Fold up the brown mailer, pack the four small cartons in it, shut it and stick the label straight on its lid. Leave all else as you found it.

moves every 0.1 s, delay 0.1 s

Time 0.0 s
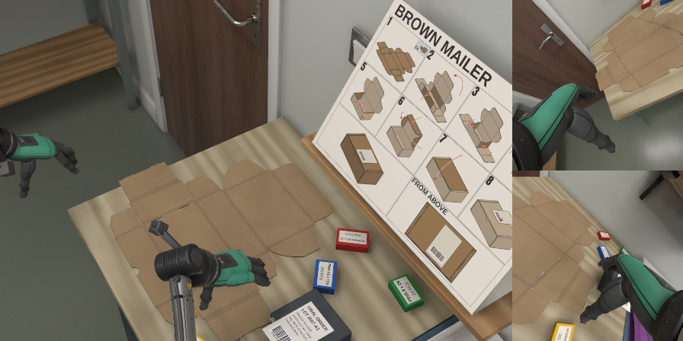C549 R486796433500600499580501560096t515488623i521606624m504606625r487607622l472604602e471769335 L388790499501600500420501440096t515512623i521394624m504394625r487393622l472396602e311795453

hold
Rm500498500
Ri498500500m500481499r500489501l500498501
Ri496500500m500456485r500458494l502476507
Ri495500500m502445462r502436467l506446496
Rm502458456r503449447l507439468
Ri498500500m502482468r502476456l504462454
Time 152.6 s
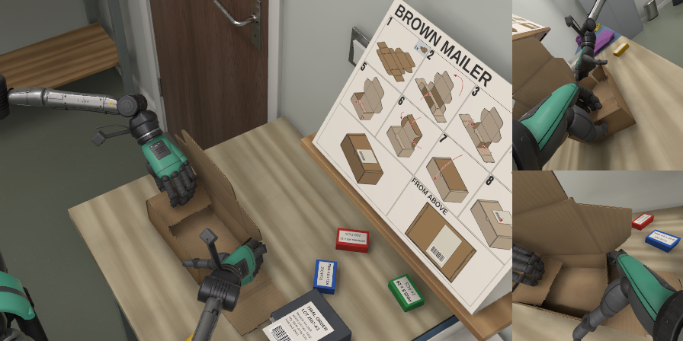C549 R480814466451563560584517551096t522466610i520626611m504626612r488621613l472617592e457761346 L452808502515597481441524577034t515480624i521433624m504430624r488430622l472428610e350768540

L501504497501500502500t502477495i500506499m500504499
L500507498503500503500t504462487i500516495m500508497
L500509497504500503500t505459484i500518494m500509497
L501511496503500503500t506459483i499518494m500511498r500501500l500501500
L501511495502500502500t505467486i499515495m500508499r500507500l500507500
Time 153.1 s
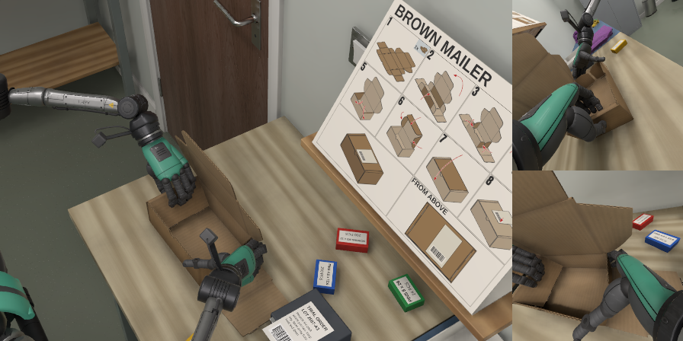C549 R480814466451563560584517551096t522466610i519627610m504626612r488621613l472617592e457761345 L451810502512598485440519577016t515470622i521441622m504437622r488432622l472430610e351768540

Rr500500501 L501512496502501502500t504469486i499515495m500506499
L501516497502501502500r500506500
Ri502497502 L500519498
L500522499501500502500
Rt493503501 L499524500r500506498
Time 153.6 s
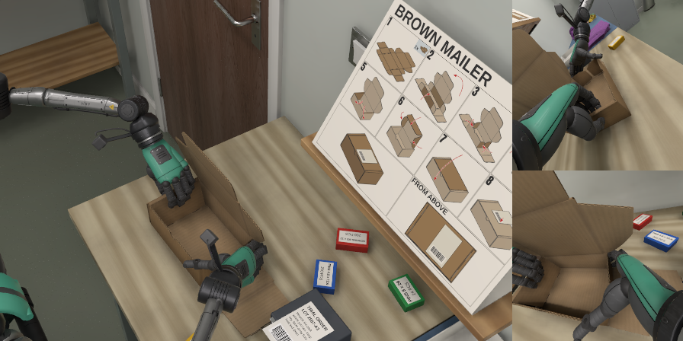C549 R480814465451563560585517551096t522466610i519627610m504627611r488621613l472617592e457761346 L451811502511599489439516578010t515466621i520441623m504440622r488438622l472436610e352767540

Rt493503502 L499525500
Rt494504503i502496503 L498526501
Rt494507504i502495503m500498501 L498526502
L497526502
Rt493504502i502496503 L497526503
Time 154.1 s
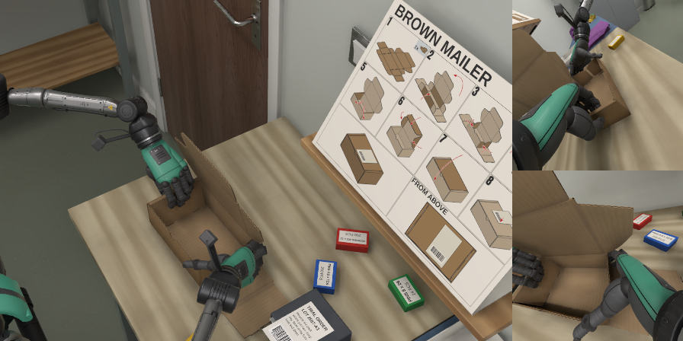C549 R480814465451563561585517551096t522467611i519627609m504627611r488622613l472617592e457761346 L451811502512599489440516578010t515465620i520440623m504439623r487439622l472437610e351768540

L497526503
Rt494506504i502496503 L497525503
L497525503
Rt493505503
Rt493503501i502497502
Rt493502501
Rt493502501m500499501
hold
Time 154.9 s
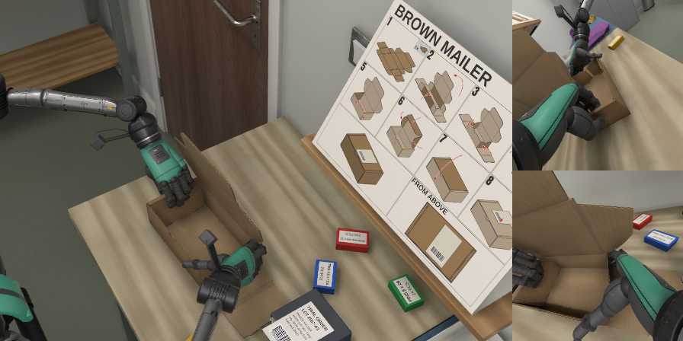C549 R480814465451563560585517551096t522468611i519627610m504627612r488622613l472617592e457761346 L450811503512599489440516578010t515464620i520439623m503438623r487438622l472437610e351768540

hold
Rt493501500
Rm500499500
hold
Ri502498502
Rt493504502i502497502m500498501 L498524502t503478491i500513495m501506498r501505498
Rt493505503 L500516500t501492498i500505499m500502500r500502499
L501508497t500501500i500499500m500499500r500499500l500499500
L503503494t500501500r500499500l500498500
Ri502497502 L503499493500499502500t500501499i500498500m500498500r500498500l500497500
Rt493503502 L503497494t501499499i500498500m500497500r500497500l500497500
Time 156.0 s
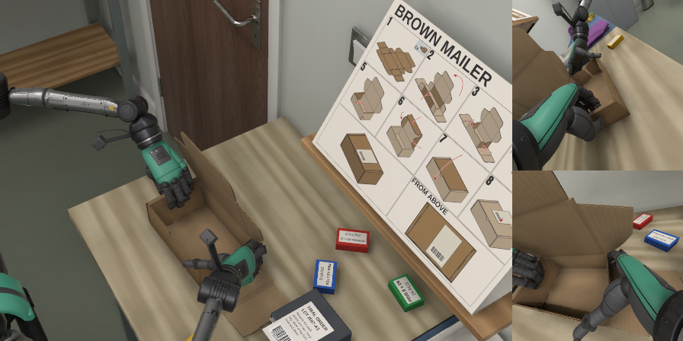C549 R480814466451563560585517551096t522467610i519626610m504626612r488621613l472617592e457761345 L451812502509599489439514578016t514468621i520438623m504437623r487437622l472436610e352767540

Rt493503501i502498501 L503499495t501502500i500493501m500493501r500493500l500493500
Rt493502501 L504501496t501504501i500490501m500491501r500490500l500490500
Ri502499501 L503502497t501504502i501489502m500493502
Rt493504502 L502504498t501503502i501491501
Rt493504502i502498502 L501506499i501497501m501498502
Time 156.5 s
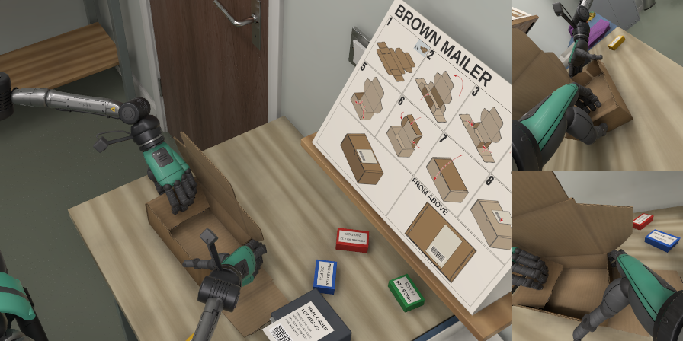C549 R480814466451563560584517551096t522467611i519626610m504626612r488621613l472617592e457761346 L452811500509599489439514578039t514480623i520426625m504427624r487426622l472425610e353767540

Rt493503502 L501509500t501500501i500502500m501498501r501500500l501500500
L500511500t501497500i500501500m501500500r501502500l501501500
Rt493503501i502498501 L500514500t501489499i500504499m500503499r500504500l501504500
Rt493501500 L500515501t501483497i500506499m500505499r500504500
Ri502499501 L501511501t501481496i500508499m500505499
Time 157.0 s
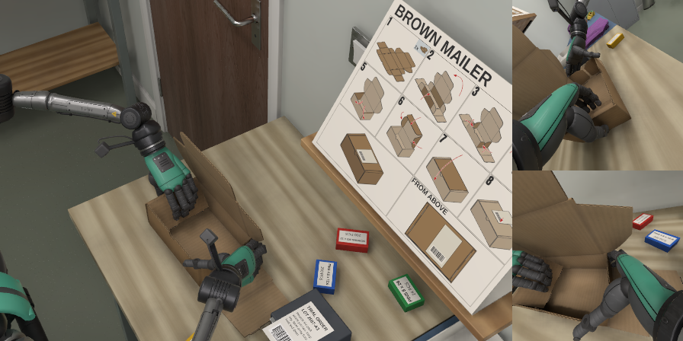C549 R480814466451563560584517551096t522467611i519626611m504626612r488621613l472617592e457761346 L452815500509599489439514578040t515481625i521425625m504426625r488427622l473425610e353769539

Lt501484497i500505499m500504499r500502500
Rt493505503i502498502 L502503498t500490499i500501500m500502500r500502500l500502500
Lt500494499i500498500m499500500
Rt493503502 Lt500492498i500499500
Ri502498501 L501502499t501478494i500507499m500503499
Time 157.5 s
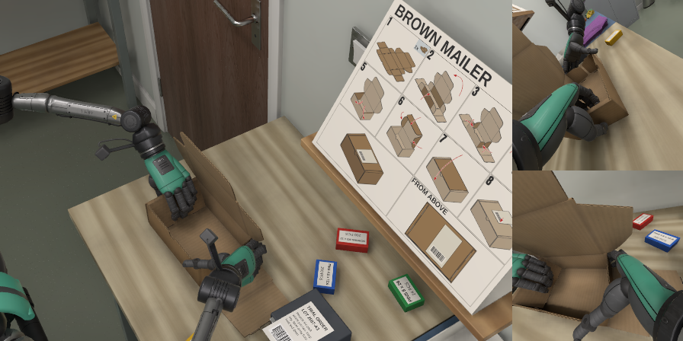C549 R480814466451563560584517551096t522467610i519626610m504626612r488621613l472617592e457761346 L451817500509599490438513578031t515477624i521431625m504430625r488431622l473429610e353769539

Rt493502501 L500502501t504463486i499515496m501508498r500505499
Rt493501500 L500501501t505458482i499517495m501510497r500506498
L501500500t505460481i500516494m500509497r500506498
L501499500t505462482i500517494m500509497l500504500
L500499500
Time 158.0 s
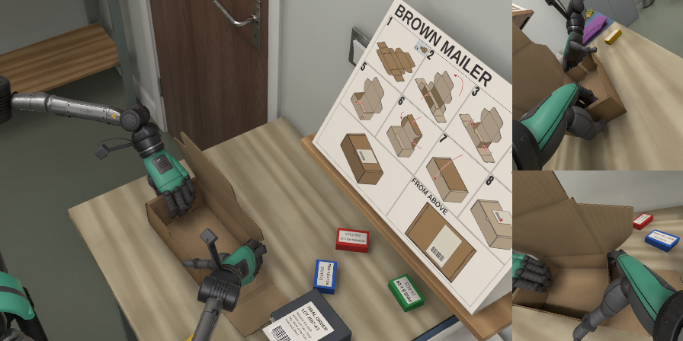C549 R480814466451563560584517551096t522466610i519626610m504626612r488621613l472617592e457761345 L450818502508599490438513578018t515469622i521436623m504435623r487435621l473429610e352769540

Rt493503502 L500499500r501504499
Rt493504502 L500499500t504466483
L501498500t504465482i499516494m500509498l500504500
L501498499m500509498r500503500
Lt504466483i499515495r500502500l500504500
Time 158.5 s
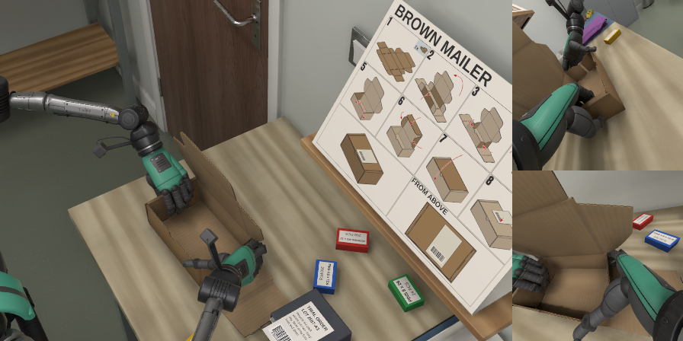C549 R480814466451563560584517551096t522466609i520626610m504626612r488621613l472617592e457761345 L449818503508599490439513578005t516462621i520443622m504441622r488439620l473435610e351769540

Rt494506503i501497502 Lt505467483i500515495m500508498l500503500
Rt494507504 Lt505466482r500502500l500503500
Li500515494
Rt494508505i501496502m500499500 Li499515493m501508496
Lr500502500l500503499
Ll500502499
hold
Lr500503499
hold
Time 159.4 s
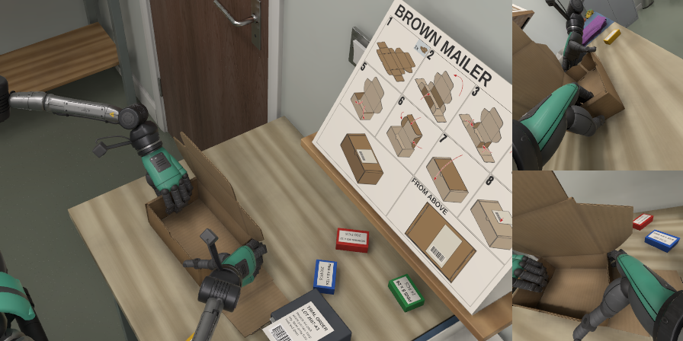C549 R480814466451563560584517551096t522466610i520624611m504626612r488621613l472617592e457761346 L449818503508599490439513578003t515462623i520444623m504443623r488441620l472440609e351769540

L502499498500500500500
L502499498502500502500
L502500498504500503500
L502501498506500504500
L502501499506500505500
L502502499506499505500
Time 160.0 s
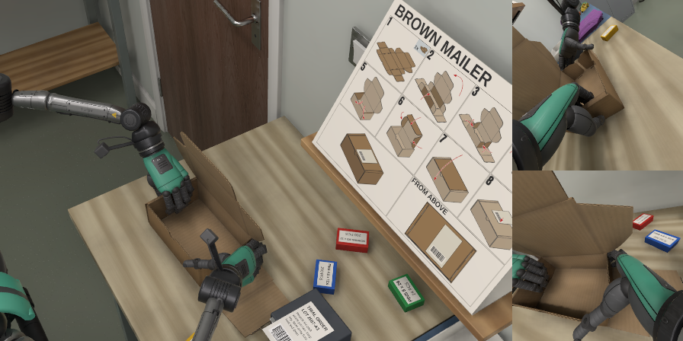C549 R480814466451563560584517551096t522466610i519625611m504626612r488621613l472617592e457761346 L449818503503600497439504579003t515462623i520444623m504443623r488442620l472441609e354767540

L502503499506499505500
L502503499506500504500t504465480i500514494m500507497r500503499l500501500
L502504500506500505500
L502505500506500505500
L501505500506499505500
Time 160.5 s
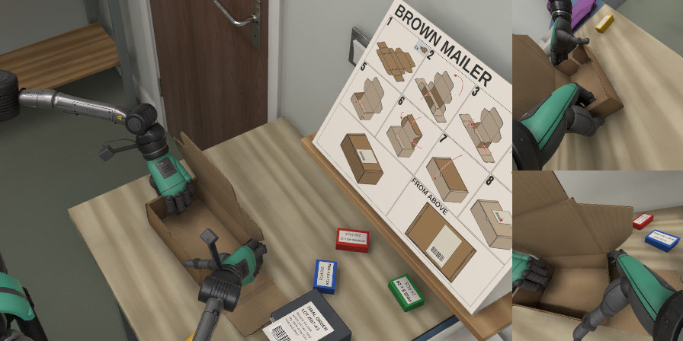C549 R480814466451563560584517551096t522467610i519625610m504626612r488621613l472617592e457761346 L450818503495600507439491579003t515462623i519444622m504443622r488443620l472442609e359765539

L501506500506499505500
Rt494508505i501496503m500498501 L501506501505500504500
L501506501503500503500i501512495l500499500
hold
Rt493505502i502497502
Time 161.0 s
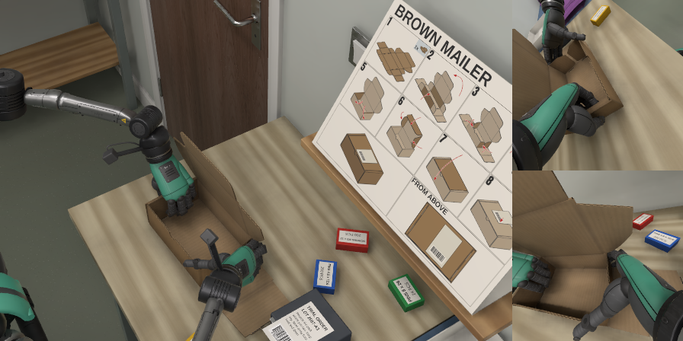C549 R480814466451563560584517551096t522468611i519625611m504626612r488621613l472617592e457761346 L450818503490599513439484578003t516463623i521445622m504444622r488443620l473441609e362764538

Rt493503501i502498502m500499500
Rt493502501 L500506501501500501500t503464480i499511496m500506498l500501500
Ri502498501 L500508501502500502500
L501510501504499504500
Rm499500500 L501511501505499505500
Rt493501500r500499500 L501512501505500505500t505464479i499513494m501506498
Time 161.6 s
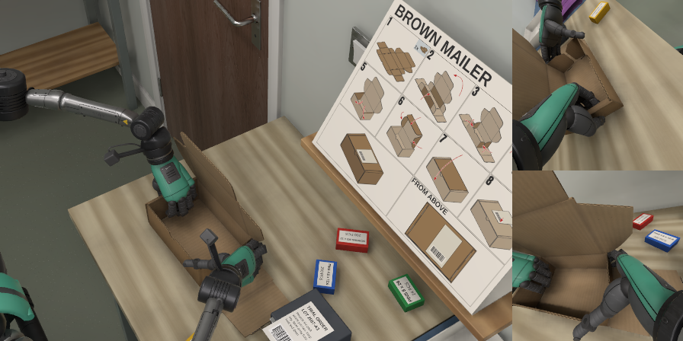C549 R480814466451563560584517551096t522468611i520626610m504626612r488621613l472617592e457761346 L450818503487598517439479577004t516463623i521445622m504443622r488443620l473442609e364764537

Ri501498502 L501513501505500505500
Rm500499501 L500514501506499505500
Rt493505503 L500514501506499506500
Ri502496503m500498501 L500515501506500506500
L500515501506500506500
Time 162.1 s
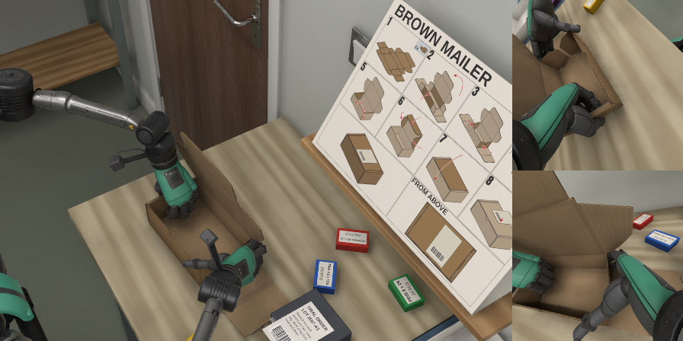C549 R480814466451563560584517551096t522467611i519626610m504626612r487621613l472617592e457761346 L450819502482595525441469575004t516464623i521446621m504443622r488444619l473442609e368763536

Rt493503501i502497502m500499500 L500515502506500506500
Rt493502500 L500515502507500507500
Ri502498501 L500515502507500507500
Rt493503502 L500515502506499506500
Rt494506505i502496503m500498501
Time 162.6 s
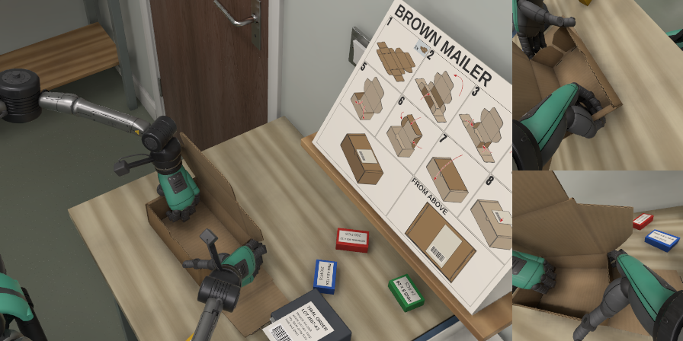C549 R480814466451563560584517551096t522466609i519626610m504627612r487621613l472617592e457761346 L450819502476592532443460572006t516465622i521445621m505443622r488444619l473442609e372761534

Rt494508505
Ri502495503
Rt493505503i502496503 Lt504464482i499510497m500506499r500501500l500499500
Rt493504502i502497502 Lt503470487i499507498m500504499r500500501
Rt493503502 L500513502t502474490i499505499m500503500r500499501
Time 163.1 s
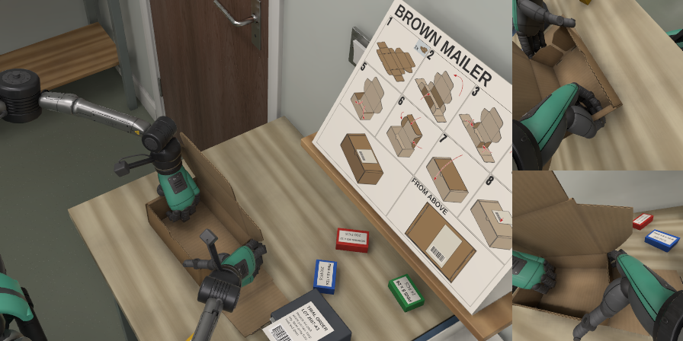C549 R480814466451563560584517551096t522468611i519626610m504626612r488621613l472617592e457761346 L450819502476592532443460572006t516465622i520445622m505442623r488443620l473441609e372761534

Rt493502501i502498502m500499501 Lt502477492i500503500m500503500
Rt493502501 L500513501t501479493i500502500m500502500
Rt493501500 L500513501t501481494i500502500m500502500
Rm500499500 Lt501482495i500502500
Rm500500499 Lt501483495i500502500m500502500
Lt501484495i500502500
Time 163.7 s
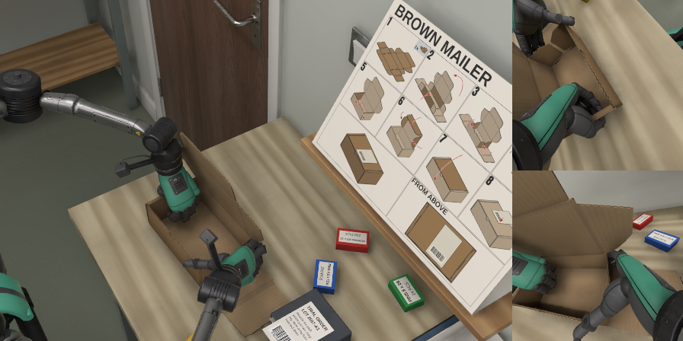C549 R480814466451563560584517551096t522466610i519627610m504627612r488621613l472617592e457761346 L450820502475591533443459571008t516465622i521443623m504441624r488442620l473441609e373761534

Rt493502501i502498501 Li500502500m500502500
L500512501502500503500t501485496
Rm500499501
Ri502497502
Rt494503502 L500511501i500502499
R502506502500497498500t494502501i502499501m500500499r500503498l500502498 L500509501
R505503501500495498500t493499498i502501499m500502498r500507494l498506494 L500507501
R507501500501495498500t493497496i502503497m500504497r500508493l498507493 L500506501
R508498497501496498500t493497496i502503497r500507493l498506493 L500505501
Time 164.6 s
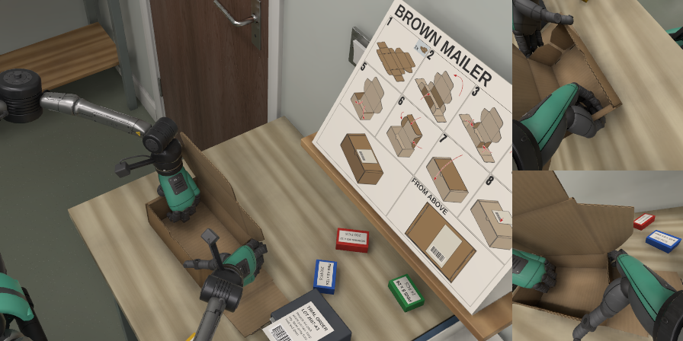C549 R480814466449563558583517553096t522466610i519627610m504627611r487623611l471619590e458761346 L450819503475591533443459571008t516464622i521442623m504440624r488442621l473441609e373761534

R510496493501497499500t492499497r500504496 L497505504
R511494490t492500498i503503497 L494505508
R509493489 L490505514t500489497i500505499
R507493489t500500501i501500500 L486505519
R503491490t502500501i499499501 L484506521
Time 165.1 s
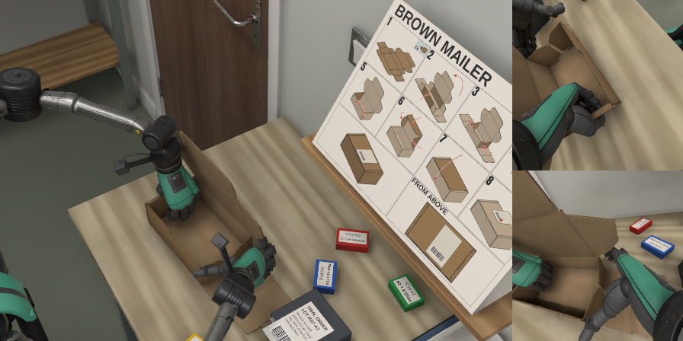C549 R484812461448563557581516556096t513464605i522631606m504630609r487630604l469625583e457761344 L449819504475591533444458572008t516462622i521440624m504439625r488440621l473441609e371761535

R500491491 L484507521
R496491492 L484507521
R495491493t501500500 L485508519
R496494496 L489508514
hold
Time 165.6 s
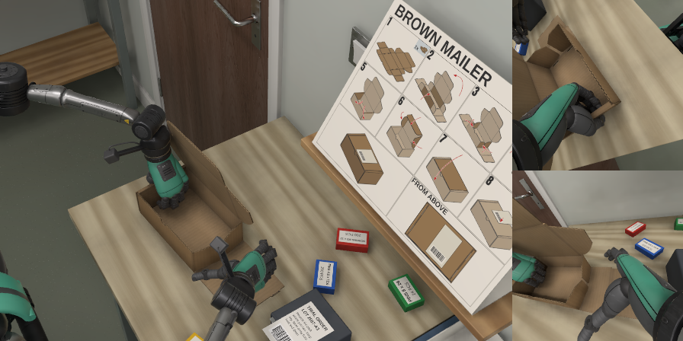C549 R484807457448563557581516556096t515464606i521630607m504630609r487630604l469625583e454758339 L442819513475591533444459571008t516462622i521439624m504439625r488440621l473441609e363760539

R500501501
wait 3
R500500501
R499500501 Li500507498m500505498
hold
hold
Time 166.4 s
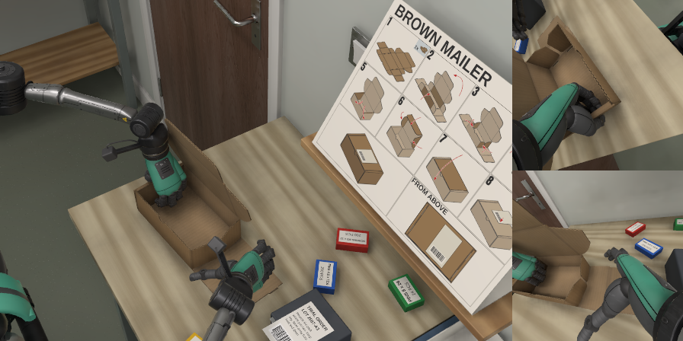C549 R483806456448563557581516557096t515464606i521630607m504630609r487630604l469625583e454758339 L442819513475591533444459571008t516462622i521439624m504439625r488441621l473441609e362760539

hold
Rt500500501i500499502m500499500
Rt500505505i498494506m499485505r500491505l500499502
Rt502512511i496486513m500442501r500459511l502479517
Rt502518514i495480514m501421478r501420489l506442520
Rt501519512i496481511m502435462r502424465l509420491
Rt501513507m502469467r503454456l507437461
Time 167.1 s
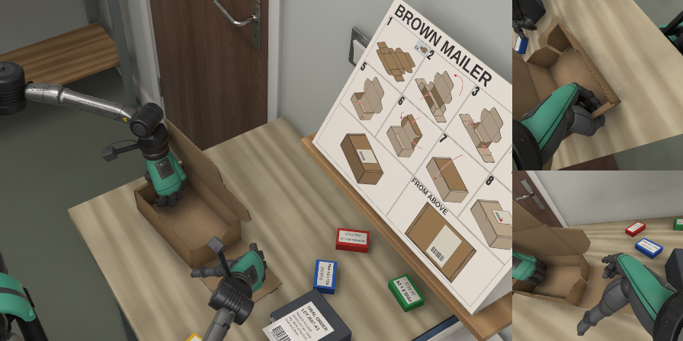C549 R483806456448563557581516557095t517477619i516614620m505561601r487567608l473585605e454758339 L442819513475591533444459571008t516462622i521439624m504439625r488441621l473441609e362760539

Rt498507503m501492485l504471461
Rm501498494l500496479
Rm500499497l501500496
R503500500500493495500t499505502i500489502r500500496l501500496
R508499499501482488500t500511501i500484501l501500497
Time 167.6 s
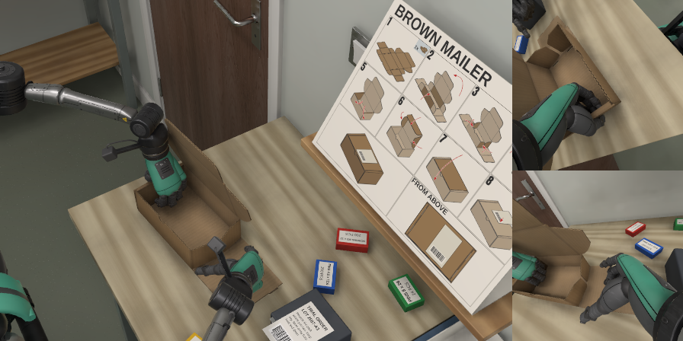C549 R483806456447564555579514559070t515488623i515603624m506544575r490540569l479539562e454758339 L442819513475591533444459571008t516462622i521439624m504439625r488441621l473441609e362760539

R511499497501473482500t500515501i500484497e506507513
R512499497502469480500i500488490e508507517
R511499497502468479500i501489483
R510499498502469480500t500502497i501490486
R509500497501470480500t500505493i501490492
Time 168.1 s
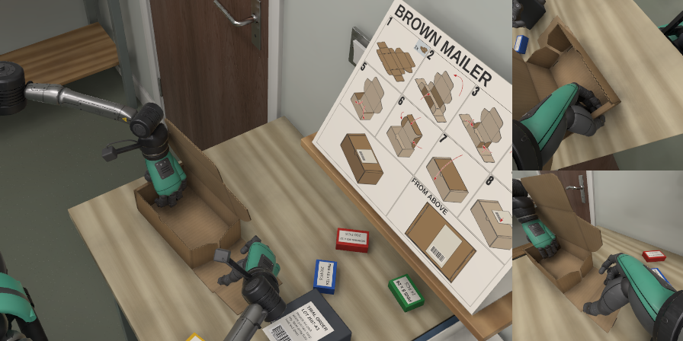C549 R488806453448579533545493589043t515504625i516580612m506543575r490540567l479539560e457761345 L442819514475591533444459571008t516462622i521439624m504439625r488441621l473441609e362760539

R509500497501471481500t501511485i500496498
R508500497501472482500t501511484i501495500
R507500498501474483500t500510488
R506501498501476484500t500509495
R507501498501477485500t500504499i501493498m500500499r500500498l500500499e506495516 Lt499491498i499508498
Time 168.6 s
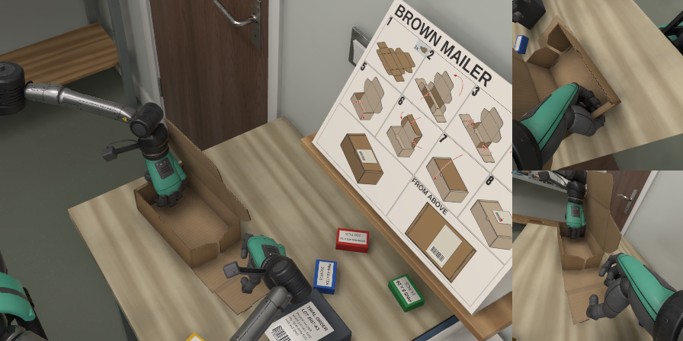C549 R493806451464593513494484598024t516518607i517571608m506543575r490540567l479539560e461763356 L442819514475591533444459571008t516462622i521439624m504439625r488441621l473441609e362760539

R506501498500479486500t500499500i499500500r500500499
R505501498500481488500t501501500
R505501498501483489500t500505498i500496499m500500499
R505502498501485491500t501514496i502487495m500500497r500500497l501501498
R504503498500487492500t500502500i500499500m500500501r500500501l500500501
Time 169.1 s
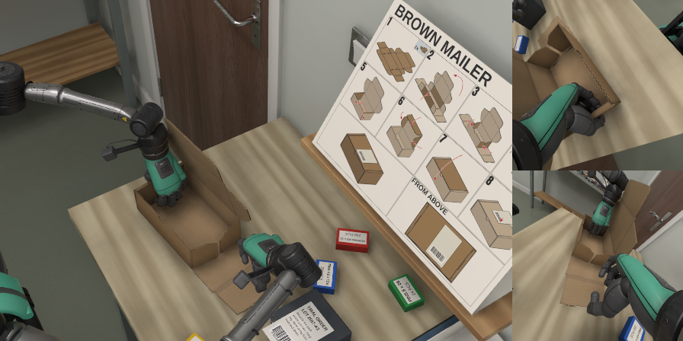C549 R496807448484599505455488588012t517526605i518564606m506543573r490540565l479539559e464761364 L442819514475591533443459572008t516462623i520440624m504439625r488441621l473441609e362761539

R503503499500489492500t500497501i499506502r500500501
R503503499500490493500
R503503499500492495500
R503503500500493496500
R502504500500495496500
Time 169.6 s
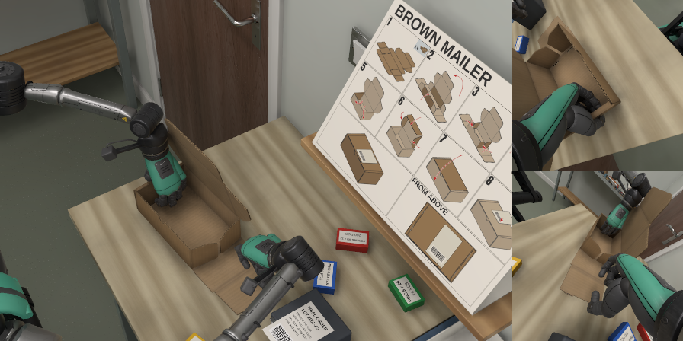C549 R498808447493600504441493580018t517524606i517570608m506543574r490540566l478539560e464761366 L442819514475591533443459572008t516462623i520440624m504439625r488441621l473441609e362761539

R501504500500496497500
R501504500
R501514501500499500500 Lt501490497
R501531501
R501535501e498509504
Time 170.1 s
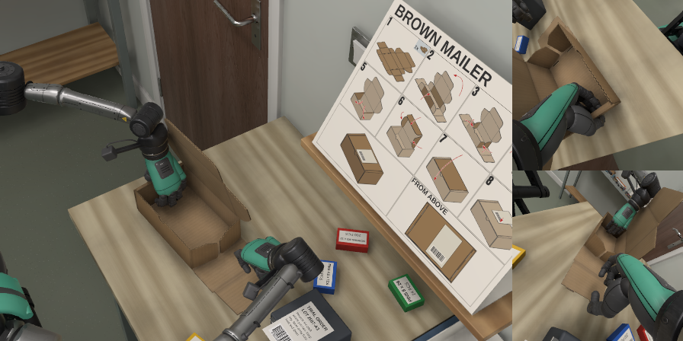C549 R498813447496600504436494577018t517523606i517570608m506543574r490540566l478539560e464762367 L442819514475591533443459572008t516462623i520440624m504439625r488441621l473441609e362761539

R501521501e499504502
hold
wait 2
R500500501
R500502501
R499510500
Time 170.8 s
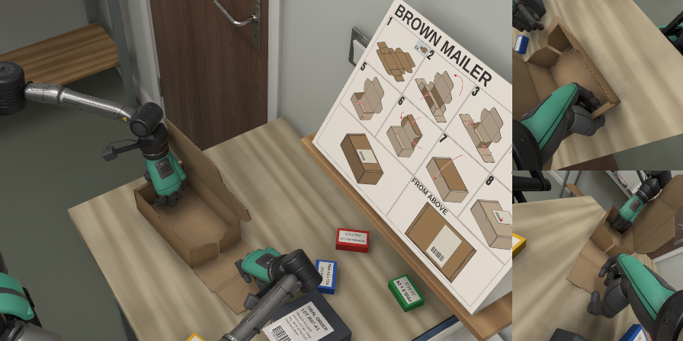C549 R499820447496600504436495577018t517523606i517570608m506543574r490540566l478539560e463764368 L442819514475591533444459572008t516462623i520440624m504439625r488441621l473441609e362761539

R498519500
R498520500
R500516501
R501509501
hold
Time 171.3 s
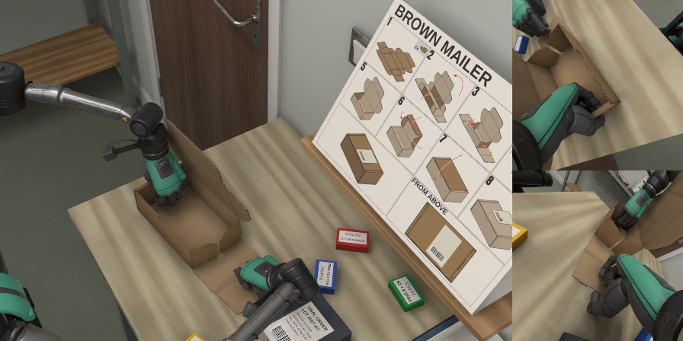C549 R498827447496600505436494577018t517523606i517570606m506543574r490540566l478539560e463767369 L442819514475591533443459572008t516462623i520440624m504439625r488441621l473441609e362761539

hold
R499501502504500503500i499501502
R497499504508500506500
R495499506506500506500i499502502
R495499507503500503500t501500501i500501500
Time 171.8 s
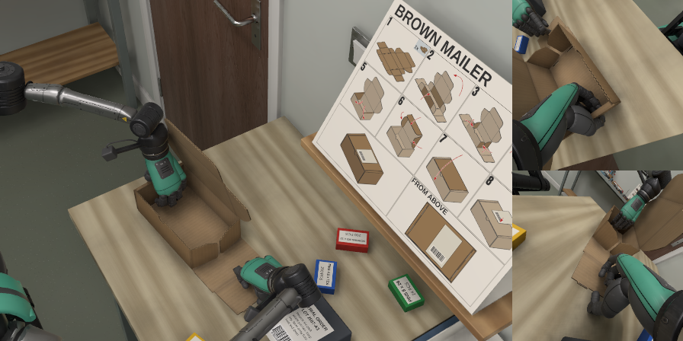C549 R497826448491599512437485576019t516523606i517571609m506543574r490540566l478539560e462769369 L442819514475591533444459571008t516462623i520440624m504439625r488441621l473441609e362761539

R495497507i500500499
R496494506502499502500
R497489505505499505500t500503499
R497485505509500508500
R496483506513500511500t500505497
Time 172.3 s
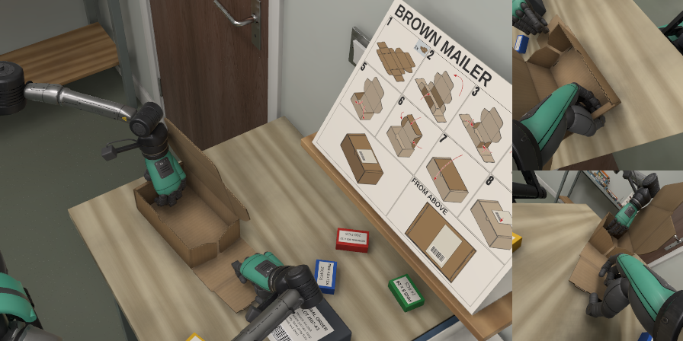C549 R496822449485597518438476575023t517519608i517571608m506543574r490540566l478539560e462769369 L441819514475591533443459571008t516463623i520440624m504439624r488441621l473441609e362761539

R494482508516499513500t500506497
R492481510519499515500t500507497e497508507
R491483512519499516500t500507498e497509509 Lt500489497m500503500r500501500
R488492515513499512500t500507498
R487502517506499506500t500506500
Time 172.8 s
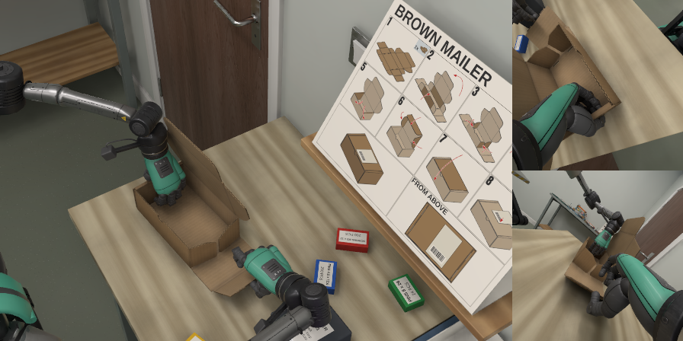C549 R493813453466584543447445565019t517523604i517571608m506543575r490540566l478539560e461772370 L441819514475591533443459571008t516463623i520441624m504440625r488441621l473441609e362760539

R490507514502499503500 Lt501487496i500504499m500503499
R493509509t500498504
Rt500492506
Rt500493504
Rt500495502
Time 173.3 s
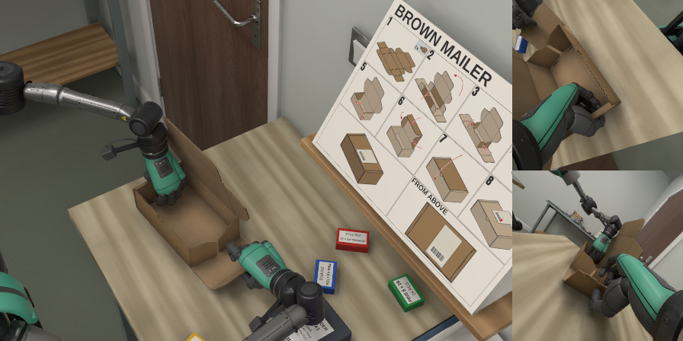C549 R490814457462581545448441562017t517525606i517571608m506543575r490540566l478539560e460775372 L441819514475591533443459571008t516463623i520440624m504440625r487441621l473441609e362761539

Rt500497502
R501500500t500498501
R502500500
hold
R501500500t500500499
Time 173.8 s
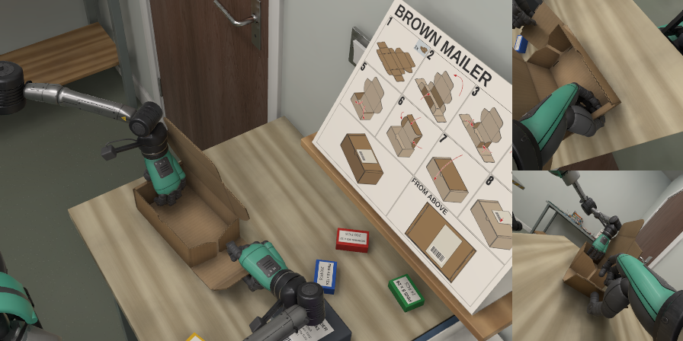C549 R490814456462581545448441562020t517522608i517571608m506543575r490540566l478539560e460775372 L441819514475591533443459571008t516463623i520440624m504440625r487441621l473441609e362760539

Rt500501499
Rt500501499
Rt500501499
Ri500498500
R501500500499501499500i501495500
R501499500497501497500
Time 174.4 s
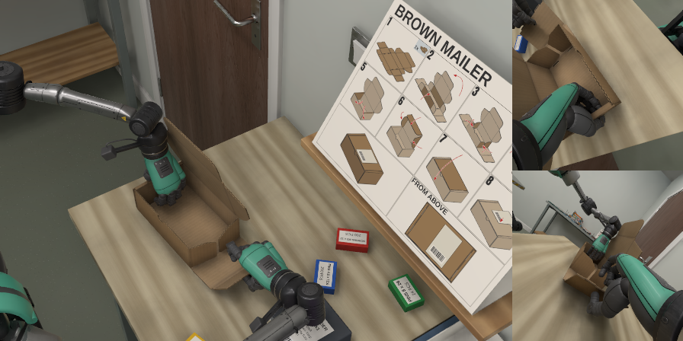C549 R490814456463581545448442563019t517522607i517569608m506543575r490540566l478539560e460774372 L441819514475591533443459571008t516463623i520440624m504440625r487441621l473441609e362760539

R502498499496501497500i501495500
R502498499496501497500i500495500
R502499499496502497500i500495500
R502499499496502497500i500495500
R502499499496501497500i501495500
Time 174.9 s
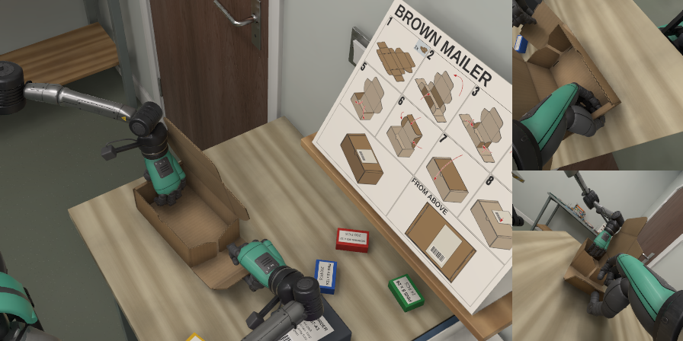C549 R490813456468586541447448567015t517522607i518562608m506543574r490540566l478539560e460773369 L441819514475591533443459571008t516463623i520440624m504440625r487441621l473441609e362760539

R502498499497501497500i501495500
R501499500498501498500i501495500
R501500500i500495500
Ri500495500
Rt500501500i500499500
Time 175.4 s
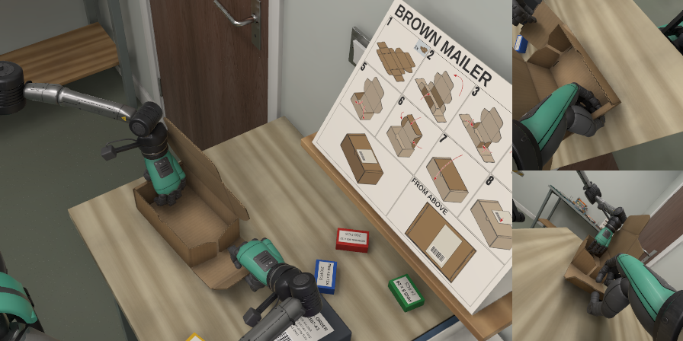C549 R491812455472588538446453570012t517522607i519555608m506543574r490540566l478539560e461772367 L441819514475591533443459571008t516463623i520440624m504440625r487441621l473441609e362760539

Rt500504499i500498498m500500499r500500499l501500499
Rt501508498i501496496m500500497r500500497l501500497
Rt501510497i502493495
R501501501t501507498m500500497r500500497l501500497
Rt501507498i501493498m500500497r500500497l501501497
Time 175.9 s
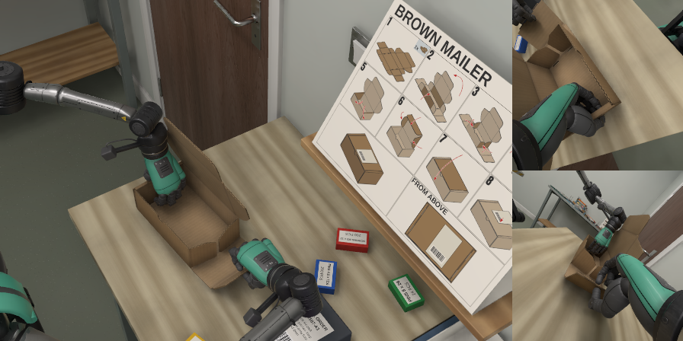C549 R491812455472588538446453570000t517532604i521548603m506543571r490540563l479539557e461772367 L441819514475591533443459571008t516463623i520440624m504440625r487441621l473441609e362760539

R500501501t501506498i500494499m500500497
Rt501506498m500500497r500500497l500500498
Rt501507497i502491496m500500497r500501497l500500498
R500499502498500499500i501491494m500500497l500500498
R495490508495500493500m500500497r500501498l500501498
